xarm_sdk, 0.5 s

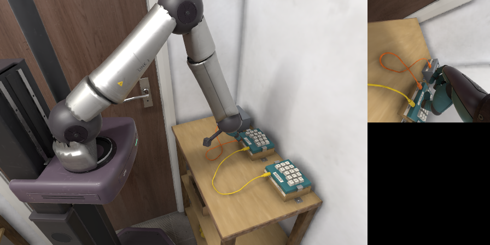R 488 301 905, 51 22 -83, -41 91 -1, 12, tips 18 28 107, 17 66 107, 6 43 74, -10 40 66, -21 39 60. Base. Camera 370 -412 1508, -10 80 -60, 100 7 -7
arm.set_servo_cartesian([487.9, 300.6, 904.7, -179.5, 33.9, -155.4])
arm.set_gripper_position(103)
arm.move_thumb(17.7, 28.1, 106.6)
arm.move_index(17.3, 66.3, 107.5)
arm.move_middle(6.3, 43.2, 73.9)
arm.move_ring(-9.6, 40.2, 66.1)
arm.move_little(-21.3, 39.0, 59.5)
base.move(0.0, 0.0, 0.0)

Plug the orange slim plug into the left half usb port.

arm.set_servo_cartesian([443.2, 215.2, 939.1, -179.5, 34.6, -158.2])
arm.set_gripper_position(107)
arm.move_thumb(18.3, 27.7, 106.1)
arm.move_index(17.1, 66.1, 107.4)
arm.move_middle(6.3, 43.2, 74.1)
arm.move_ring(-9.6, 40.1, 65.8)
arm.move_little(-20.7, 39.1, 58.9)
